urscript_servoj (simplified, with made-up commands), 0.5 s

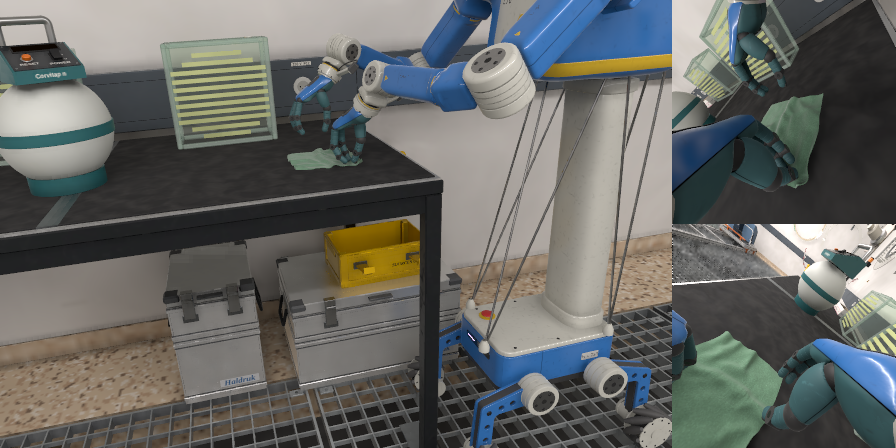R joints 13 38 -13 112 30 -76 31, 556 -249 900, 0 11 -99, 100 -2 -1, 47, tips 15 16 124, 21 78 125, 4 78 125. L joints 49 24 -67 97 34 -57 37, 495 -107 847, -3 -5 -100, -70 71 -2, 5, tips 15 -37 124, 21 -57 125, 4 -58 125. Torso joints 660. Base. Camera 818 1095 1172, -21 -90 -37, -97 25 -6
right: servoj([0.2309, 0.6707, -0.2240, 1.9581, 0.5298, -1.3296, 0.5466])
right: rq_move(131)
right: set_thumb([0.015, 0.016, 0.124])
right: set_index([0.021, 0.078, 0.125])
right: set_middle([0.004, 0.078, 0.125])
left: servoj([0.8502, 0.4213, -1.1775, 1.6938, 0.6010, -0.9893, 0.6465])
left: rq_move(241)
left: set_thumb([0.015, -0.037, 0.124])
left: set_index([0.021, -0.057, 0.125])
left: set_middle([0.004, -0.058, 0.125])
set_torso([0.660])
set_base([0.000, 0.000, 0.0000])

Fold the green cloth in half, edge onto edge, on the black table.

right: servoj([0.2331, 0.6701, -0.2244, 1.9537, 0.5309, -1.3287, 0.5451])
right: set_thumb([0.015, 0.017, 0.124])
right: set_middle([0.004, 0.077, 0.125])
left: servoj([0.8431, 0.4161, -1.1821, 1.6775, 0.5956, -0.9758, 0.6416])
left: rq_move(228)
left: set_thumb([0.016, -0.033, 0.124])
left: set_index([0.021, -0.058, 0.125])
left: set_middle([0.004, -0.060, 0.125])
